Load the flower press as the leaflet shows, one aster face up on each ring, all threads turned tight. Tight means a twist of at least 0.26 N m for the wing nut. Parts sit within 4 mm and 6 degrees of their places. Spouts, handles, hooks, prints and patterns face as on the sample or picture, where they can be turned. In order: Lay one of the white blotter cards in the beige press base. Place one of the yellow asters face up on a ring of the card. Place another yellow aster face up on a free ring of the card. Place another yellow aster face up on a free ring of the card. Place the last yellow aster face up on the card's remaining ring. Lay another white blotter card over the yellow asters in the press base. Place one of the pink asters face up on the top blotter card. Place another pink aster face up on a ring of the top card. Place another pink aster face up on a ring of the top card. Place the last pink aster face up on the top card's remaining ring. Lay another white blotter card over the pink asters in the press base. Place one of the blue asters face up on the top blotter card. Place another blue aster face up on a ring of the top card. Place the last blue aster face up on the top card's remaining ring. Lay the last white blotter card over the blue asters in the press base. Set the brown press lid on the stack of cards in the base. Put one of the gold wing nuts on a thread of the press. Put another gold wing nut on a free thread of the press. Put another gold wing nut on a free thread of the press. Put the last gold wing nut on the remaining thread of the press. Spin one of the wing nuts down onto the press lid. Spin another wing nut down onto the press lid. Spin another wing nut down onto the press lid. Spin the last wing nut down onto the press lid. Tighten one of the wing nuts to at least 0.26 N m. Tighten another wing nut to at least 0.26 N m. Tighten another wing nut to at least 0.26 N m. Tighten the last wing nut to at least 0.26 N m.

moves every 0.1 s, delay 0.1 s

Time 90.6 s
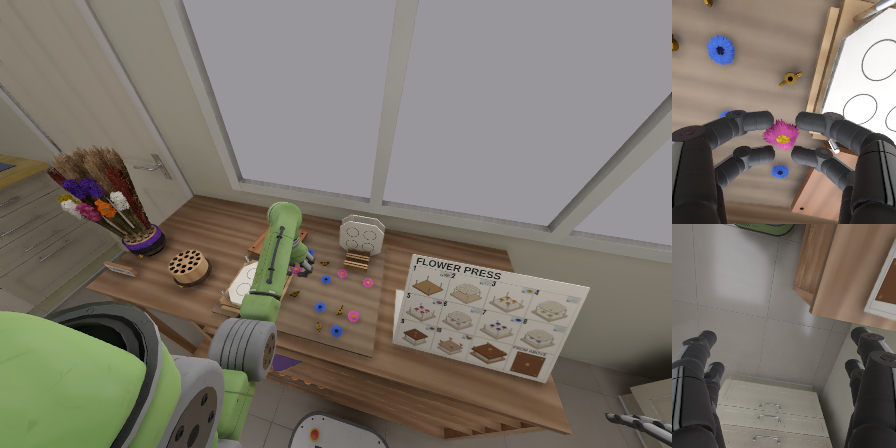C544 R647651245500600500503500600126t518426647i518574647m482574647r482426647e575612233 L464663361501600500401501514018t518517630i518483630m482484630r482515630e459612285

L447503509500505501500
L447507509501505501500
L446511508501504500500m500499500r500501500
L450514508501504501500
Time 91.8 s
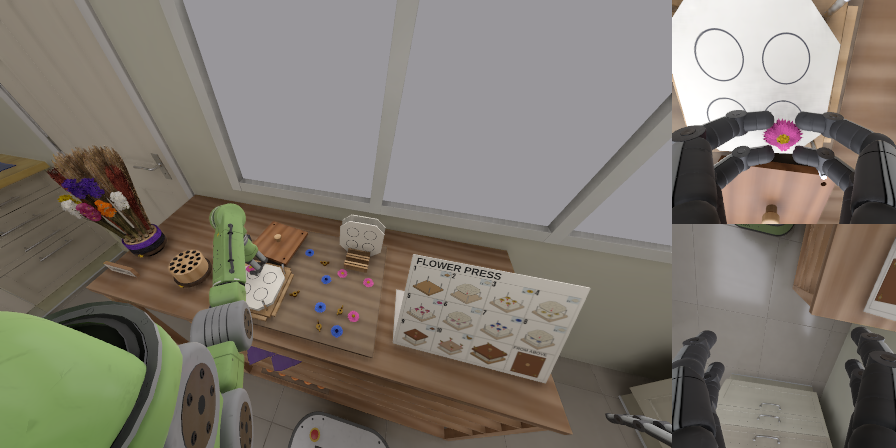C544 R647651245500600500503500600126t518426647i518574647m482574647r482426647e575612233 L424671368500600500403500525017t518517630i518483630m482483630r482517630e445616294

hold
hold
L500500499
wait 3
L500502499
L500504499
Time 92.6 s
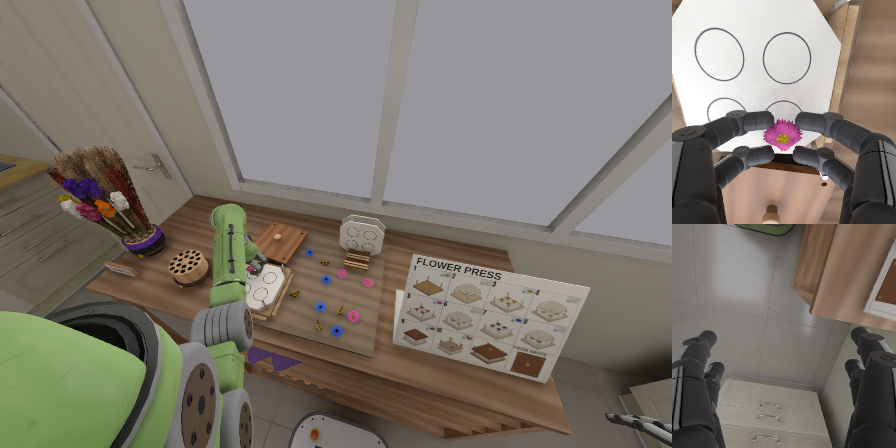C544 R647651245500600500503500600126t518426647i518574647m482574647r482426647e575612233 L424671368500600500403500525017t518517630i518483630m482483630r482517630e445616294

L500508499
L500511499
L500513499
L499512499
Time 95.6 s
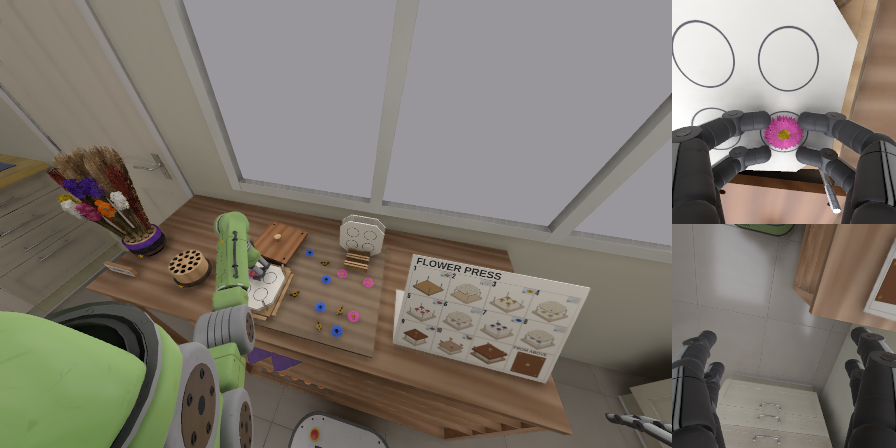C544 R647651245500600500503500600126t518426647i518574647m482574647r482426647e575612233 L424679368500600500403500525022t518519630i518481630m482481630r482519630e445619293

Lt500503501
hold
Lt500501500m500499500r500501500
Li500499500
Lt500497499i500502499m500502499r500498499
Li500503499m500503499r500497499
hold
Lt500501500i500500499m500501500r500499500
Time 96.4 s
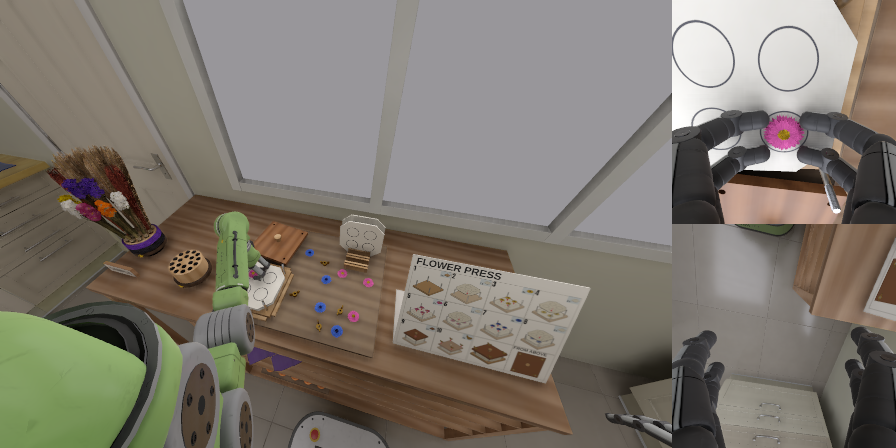C544 R647651245500600500503500600126t518426647i518574647m482574647r482426647e575612233 L424679368500600500403500525024t518520630i518480630m482480630r482520630e445619293

Li500498501m500498501r500502501
Lt500502501i500497501m500497501r500503501
hold
hold
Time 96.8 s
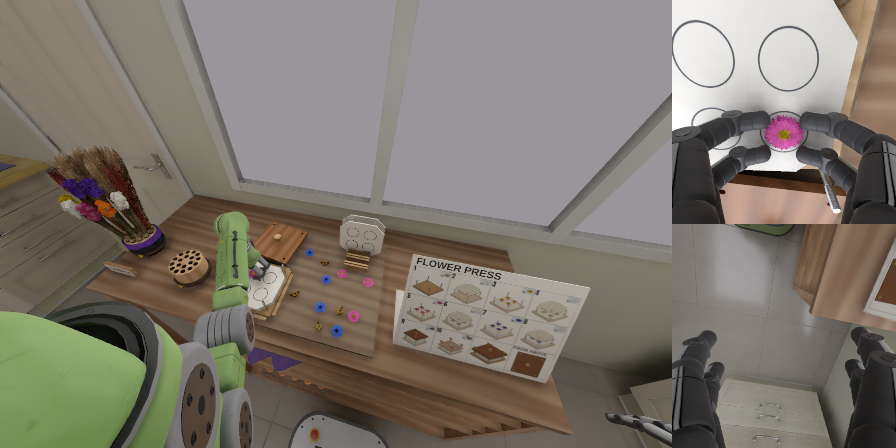C544 R647651245500600500503500600126t518426647i518574647m482574647r482426647e575612233 L424679368500600500403500525025t518521630i518480630m482480631r482520631e445619293

L500497499
L500492499t500502500i500498500m500498500r500502500
L501482500500501499500
L504474500t500502500
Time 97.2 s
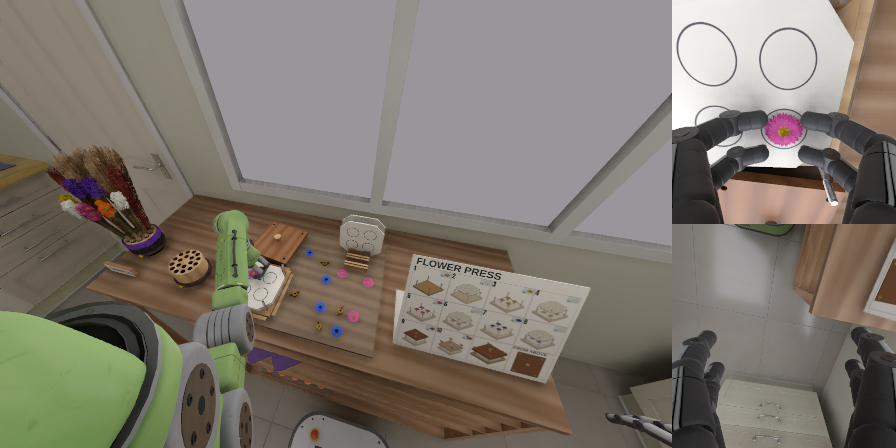C544 R647651245500600500503500600126t518426647i518574647m482574647r482426647e575612233 L424676368500600500403500525028t518522631i518478631m482478631r482522631e445619293

L510469500500501500500
L519470500500502500500
L530476501500502500500
L539485501500502500500
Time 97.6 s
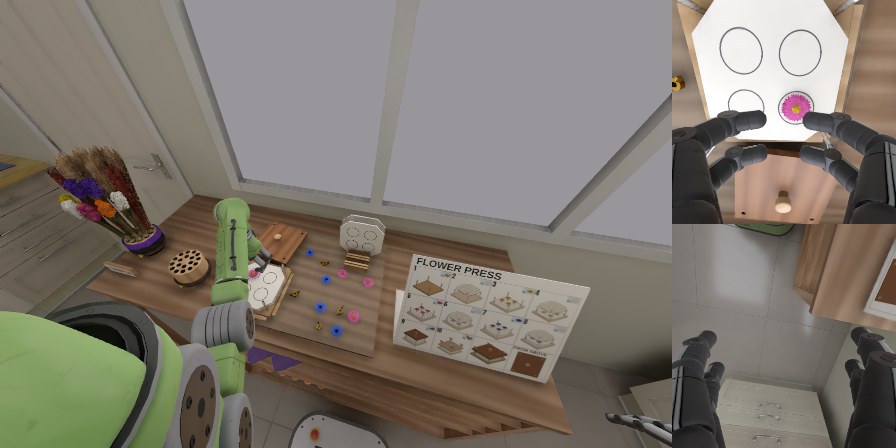C544 R647651245500600500503500600126t518426647i518574647m482574647r482426647e575612233 L430664368500600501404500528031t518523631i518477631m482477631r482523631e447614294

L546493502499502500500
L549497503499502499500
L552500503500502499500
L553500502
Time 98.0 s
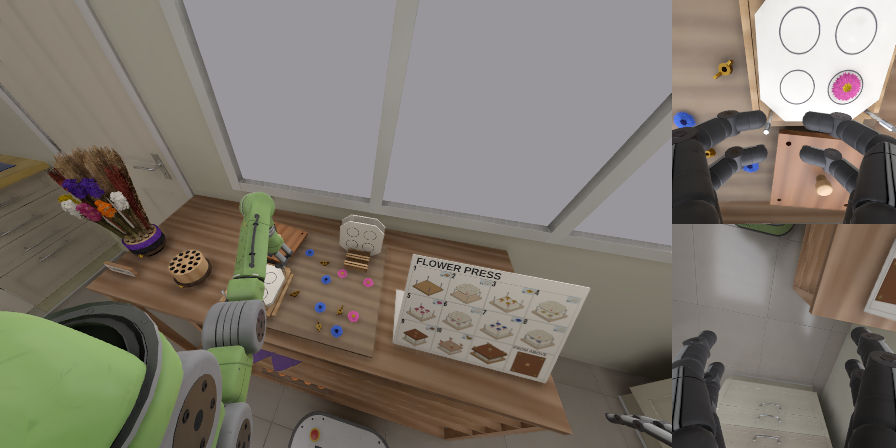C544 R647651245500600500503500600126t518426647i518574647m482574647r482426647e575612233 L449662370500600500405500530031t518523631i518477631m482477631r482523631e453611294

L554500502500502500500
L553499502500502499500
L552499502500502499500
L551500502500502499500
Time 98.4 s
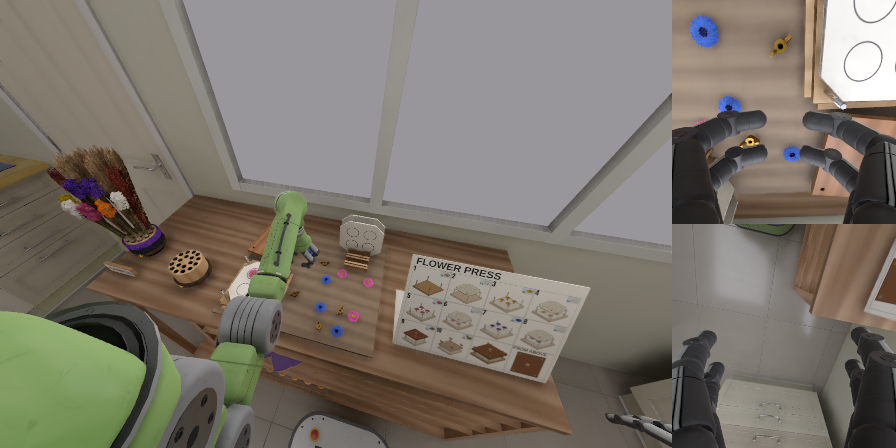C544 R647651245500600500503500600126t518426647i518574647m482574647r482426647e575612233 L471662371500600500405500533031t518523631i518477631m482477631r482523631e460610295

L549504503500502499500
L546510503500502499500
L542519502500502499500
L539526501501502499500
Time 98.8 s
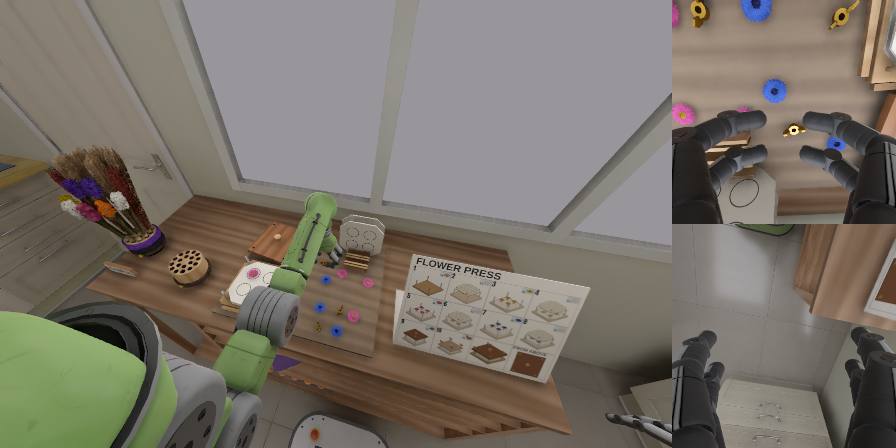C544 R647651245500600500503500600126t518426647i518574647m482574647r482426647e575612233 L492665372500600500406500535031t518523631i518477631m482477631r482523631e468609298

L533529501
L526527501501501499500
L517520501
L510512500
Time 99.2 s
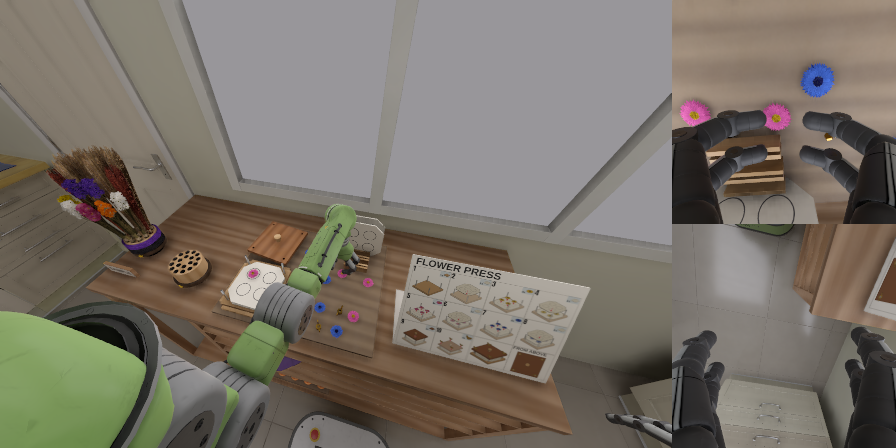C544 R647651245500600500503500600126t518426647i518574647m482574647r482426647e575612233 L505677373500600500407500537031t518523631i518477631m482477631r482523631e475611301

L503505499
L500501499500501500500
hold
hold
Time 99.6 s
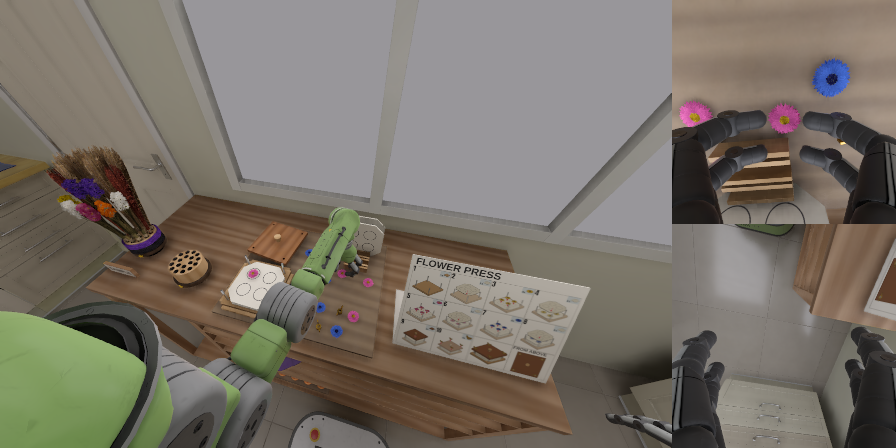C544 R647651245500600500503500600126t518426647i518574647m482574647r482426647e575612233 L507679373500600500407500538031t518523631i518477631m482477631r482523631e476612302

hold
hold
L498500499
L497499499
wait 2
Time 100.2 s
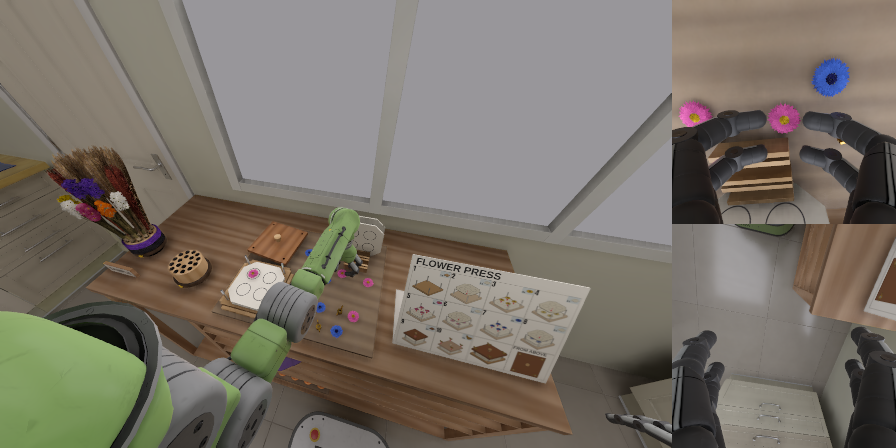C544 R647651245500600500503500600126t518426647i518574647m482574647r482426647e575612233 L507679373500600500407500538031t518523631i518477631m482477631r482523631e476612302

hold
L499502500
L499505500
L499509499
L499512499
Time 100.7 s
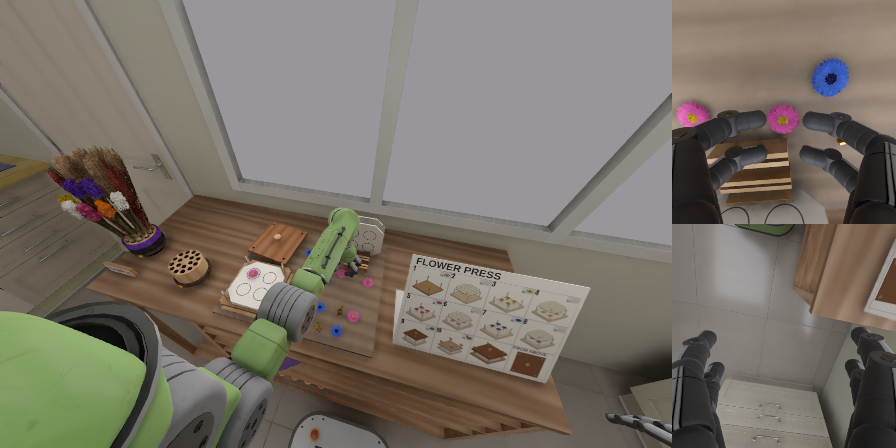C544 R647651245500600500503500600126t518426647i518574647m482574647r482426647e575612233 L507680373500600500407500538031t518523631i518477631m482477631r482523631e476613302

L499513499
L500512499501500500500
L499509499
L499505499
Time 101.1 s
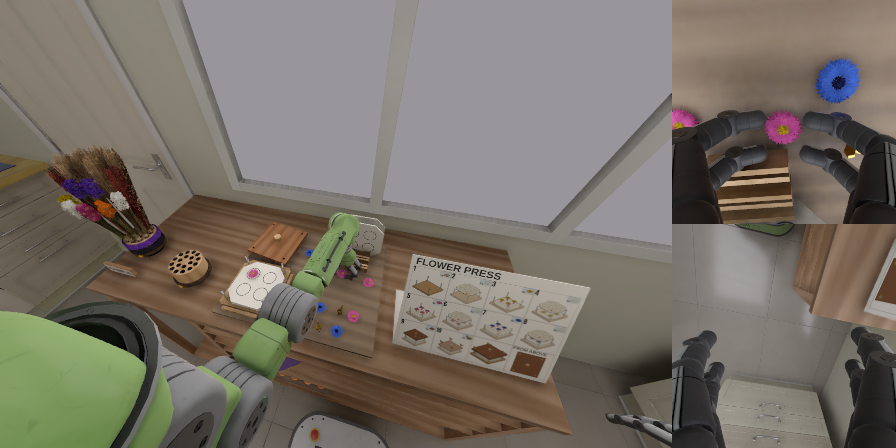C544 R647651245500600500503500600126t518426647i518574647m482574647r482426647e575612233 L507685373500600500407500538031t518523631i518477631m482477631r482523631e476615302

L499502500
hold
hold
Lt500496500i500503500m500503500r500497500
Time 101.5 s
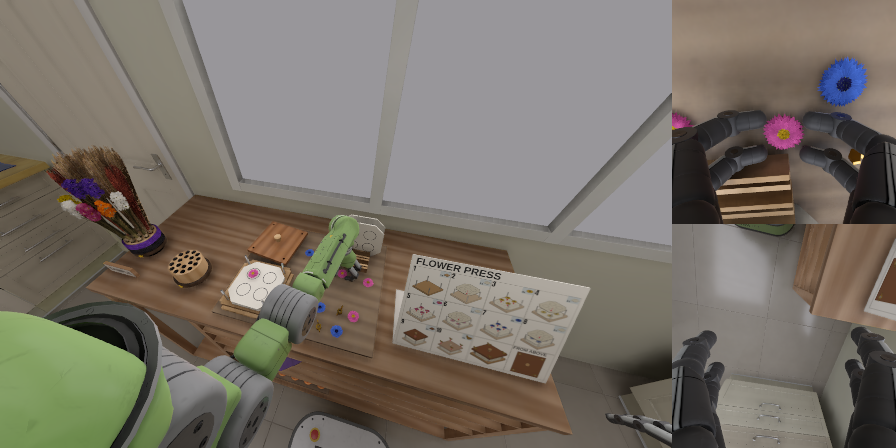C544 R647651245500600500503500600126t518426647i518574647m482574647r482426647e575612233 L507687373500600500407500538031t518523631i518477631m482477631r482523631e476615302

Lt500494500i500505500m500505500r500495500
Lt500495500i500505500m500505500r500495500
Lt500499499i500502499m500502499r500498499
Lt500501500i500502500m500502500r500498500
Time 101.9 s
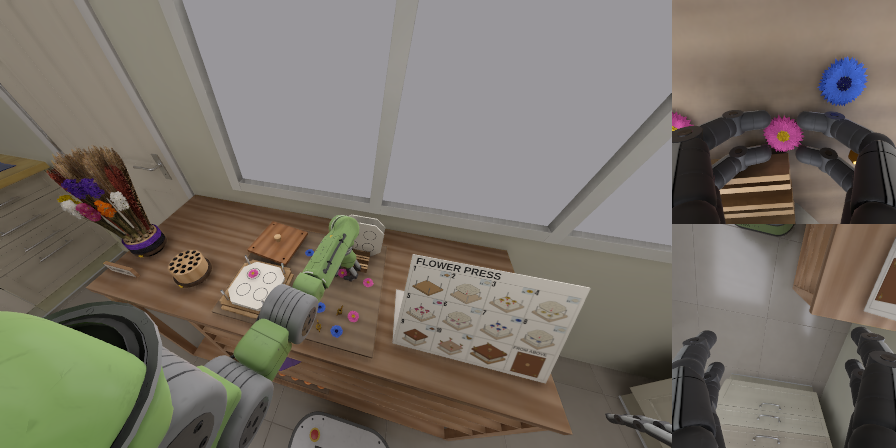C544 R647651245500600500503500600126t518426647i518574647m482574647r482426647e575612233 L507687373500600500407500538021t518518631i518481631m482481631r482519631e476615302

Li500502499m500502499r500498499
Lt500501500
Lt500500499i500503499m500503499r500497499
Lt500499499
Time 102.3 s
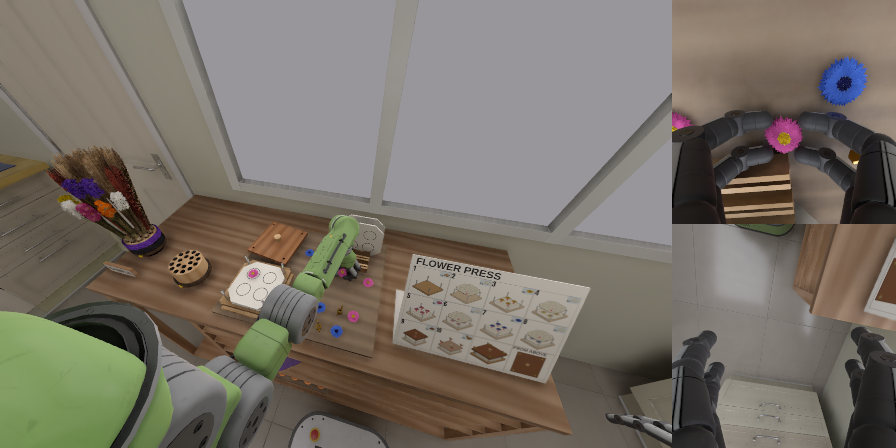C544 R647651245500600500503500600126t518426647i518574647m482574647r482426647e575612233 L507687373500600500407500538021t518519631i518482630m482482630r482518630e476615302

L499498499
L498496499r500498500
L493491498500499500500i500502500m500501500
L487485497t500499500
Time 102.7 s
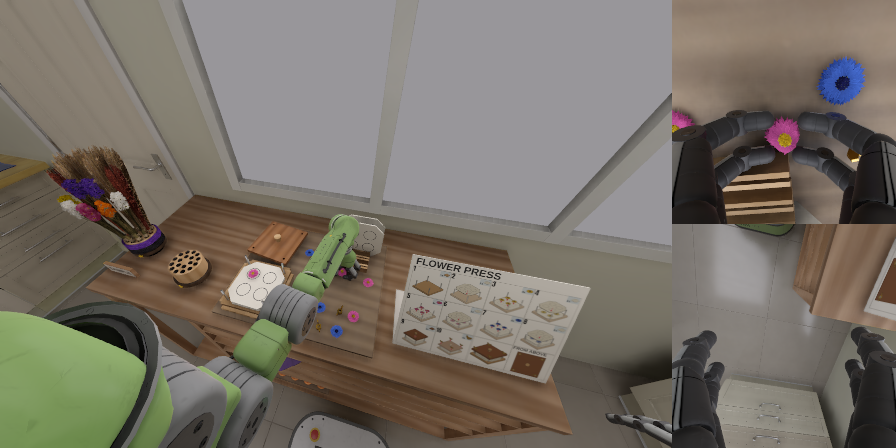C544 R647651245500600500503500600126t518426647i518574647m482574647r482426647e575612233 L507685373500600501407500538019t518519630i518484630m482484630r482516630e476615302

L478477496500499500500
L470471495500498500500
L464467494499497500500r500501500
L461466494499497500500
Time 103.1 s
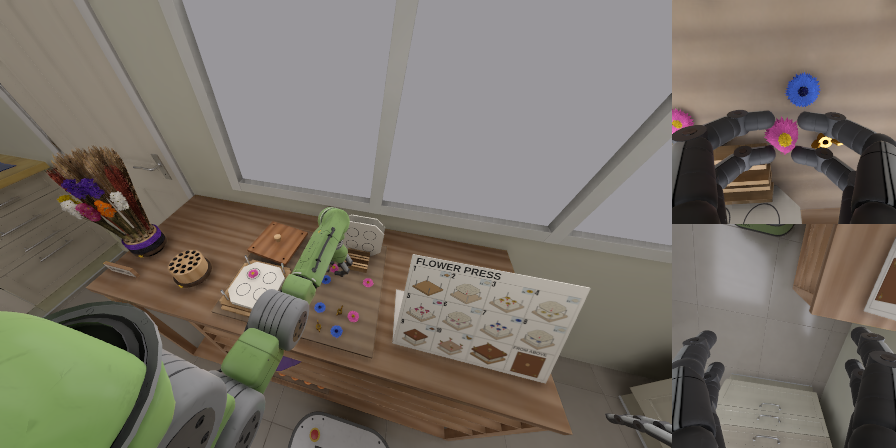C544 R647651245500600500503500600126t518426647i518574647m482574647r482426647e575612233 L497676372500600501407500536019t518519630i518484630m482485630r482515630e472614299

L458470494
L455476493499498500500i500500499
L450485492499497500500
L446492492500497500500m500499501
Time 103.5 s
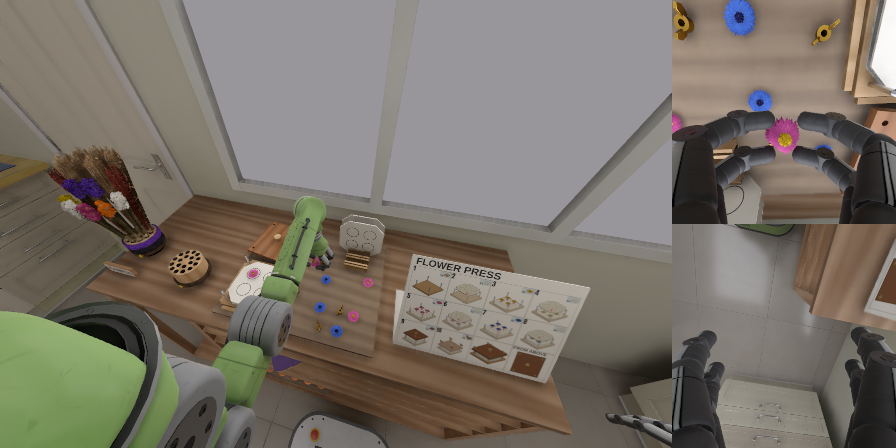C544 R647651245500600500503500600126t518426647i518574647m482574647r482426647e575612233 L480664369501600501405501532019t518519630i518484630m482485630r482516630e465610294

L445497491500497501500i500501500
L445499491
L447503492499498501500
L451508493499497500500i500501500
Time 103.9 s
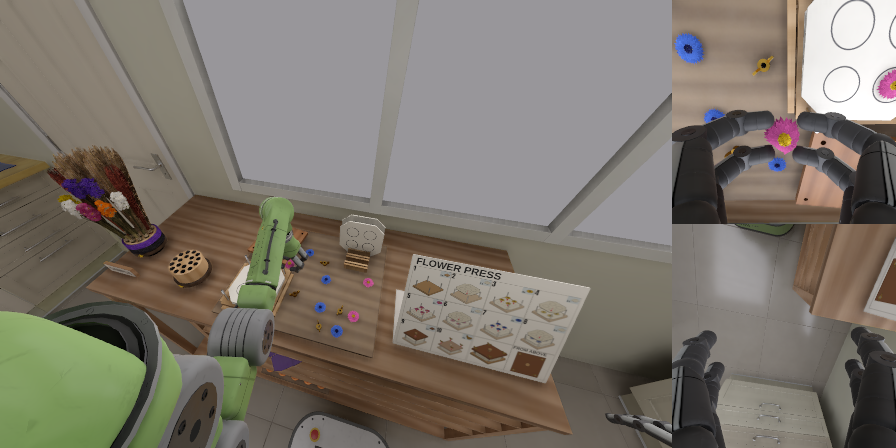C544 R647651245500600500503500600126t518426647i518574647m482574647r482426647e575612233 L458663366500600501404500529019t518519630i518484630m482484631r482516630e457611290

L458513494
L466517494500498501500
L478516496
L487511497
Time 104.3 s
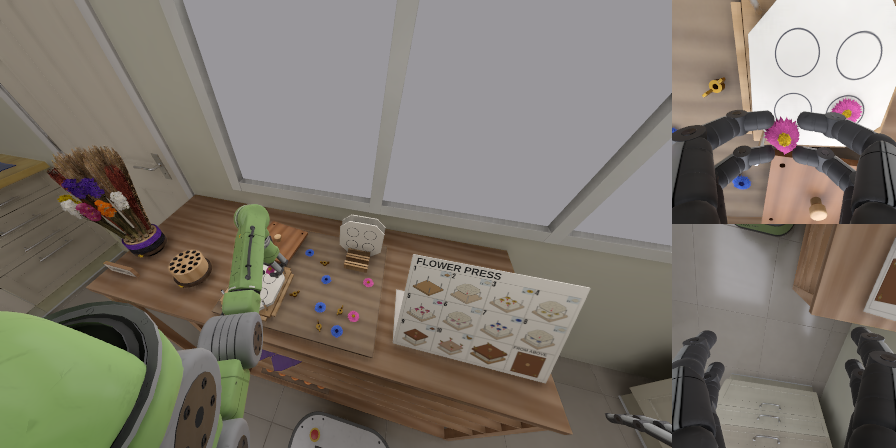C544 R647651245500600500503500600126t518426647i518574647m482574647r482426647e575612233 L442669364500600500403500526019t518518630i518484630m482484631r482516630e452614288

L495505498
L498502498
hold
hold
hold
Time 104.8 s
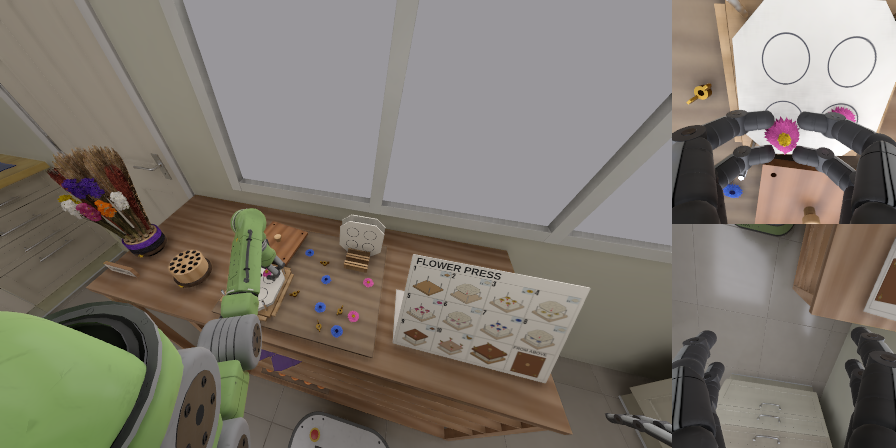C544 R647651245500600500503500600126t518426647i518574647m482574647r482426647e575612233 L440671363500600500403500526019t518518630i518484630m482484631r482516630e451616287

hold
L500499500
hold
hold
L500500499
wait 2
L500502499
